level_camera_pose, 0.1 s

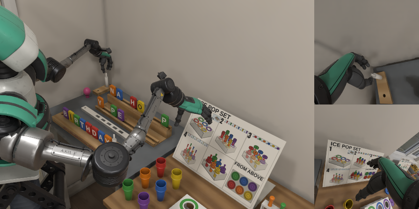R 147 684 956, 10 99 14, 97 -12 20, 96, tips 15 -12 123, 21 106 124, 4 106 125, -13 107 122, -28 104 102. L -289 855 1713, -1 100 -1, -43 -1 -90, 35, tips 15 -22 124, 24 -72 126, 6 -72 126, -10 -41 66, -22 -39 60. Base. Camera 993, 1 54 84, 100 -2 0
R537671489510599514597488520096t500500500i500500500m500500500r500500500l500500500 L428714678499600499457499410035t500500500i500500500m500500500r500500500l500500500 B500500500

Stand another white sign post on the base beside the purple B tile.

L428716678499600499457499410035i499500500m500499500r500500499
